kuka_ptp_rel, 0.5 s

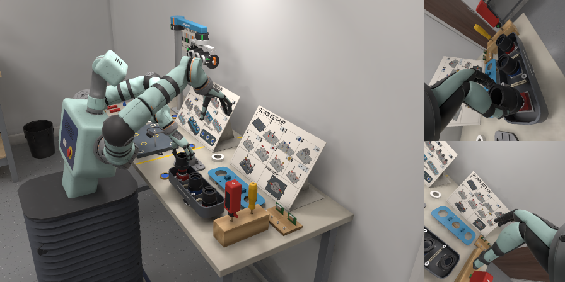R joints 59 138 -16 102 157 -91 40, 391 -405 1204, 0 1 -100, 100 0 0, 81, tips 13 -10 103, 18 89 104, 3 90 105. L joints 121 16 -77 105 91 -81 83, 365 -198 943, 12 8 -99, -50 87 1, 45, tips 12 -7 105, 17 -65 105, 4 -65 105. Torso joints 150. Base. Camera -252 -1480 1746, 45 77 -46, 86 -50 1

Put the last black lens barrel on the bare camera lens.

L: PTP_REL {A1 -1.16, A2 -0.49, A3 -1.03, A4 0.39, A5 -1.96, A6 0.45, A7 0.73}
L: GRIP(30.3)
